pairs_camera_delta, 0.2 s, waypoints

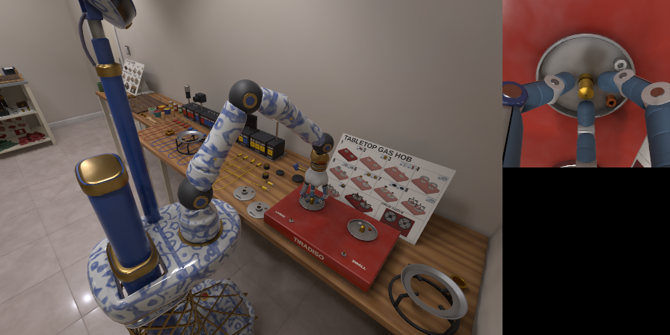R 248 125 977, 0 83 56, 94 -20 29, 25, tips 0 -21 146, 18 10 147, -18 10 146. Base. Camera 731, 1 -83 -56

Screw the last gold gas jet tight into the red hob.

position x=-1 y=+0 z=+1 rotation rx=+0.1 ry=-23.3 rz=-15.6 grip=+1 thumb thumb_x=+0 thumb_y=+0 thumb_z=+0 index index_x=+0 index_y=-1 index_z=+0 middle middle_x=+0 middle_y=+1 middle_z=+0 | base forward=+0 left=+0 turn_left=+0.0
